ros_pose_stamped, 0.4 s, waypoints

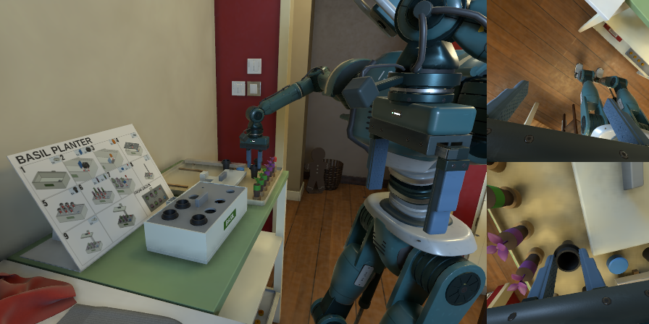R 302 -507 69, 0 0 -100, 90 -44 0, 33. L 253 329 293, 0 -1 -100, 0 -100 1, 110. Base. Camera 490 643 447, -12 -95 -30, -99 12 0
right_pose: {position: {x: 0.3023, y: -0.5068, z: 0.0693}, orientation: {x: 0.850, y: 0.527, z: -0.001, w: 0.001}}
right_gripper: {position: 0.0328}
left_pose: {position: {x: 0.2529, y: 0.3292, z: 0.2930}, orientation: {x: 1.000, y: 0.000, z: -0.001, w: 0.005}}
left_gripper: {position: 0.1100}
base: {forward: 0.0000, left: 0.0000, turn_left: 0.000}

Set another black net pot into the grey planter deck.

right_pose: {position: {x: 0.3379, y: -0.4278, z: 0.1249}, orientation: {x: 0.850, y: 0.527, z: -0.001, w: 0.001}}
right_gripper: {position: 0.0308}
left_pose: {position: {x: 0.2528, y: 0.3295, z: 0.2930}, orientation: {x: 1.000, y: 0.000, z: -0.001, w: 0.005}}
